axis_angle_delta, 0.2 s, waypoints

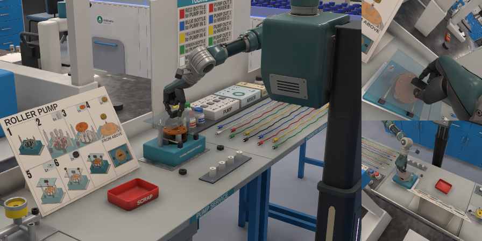R 544 -93 164, 0 -1 -100, 100 -1 0, 13, tips 15 27 125, 15 67 126, 6 43 74, -10 40 66, -21 39 60. Base. Camera -528 1342 768, 56 -76 -33, -81 -59 0

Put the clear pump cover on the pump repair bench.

position: 0.0 0.0 0.0; gripper: 1.0; thumb: 0.0 0.4 0.0; index: 0.0 -0.4 0.0; middle: 0.0 0.0 0.0; ring: 0.0 0.0 0.0; little: 0.0 0.0 0.0
base: 0.0 0.0 0.0
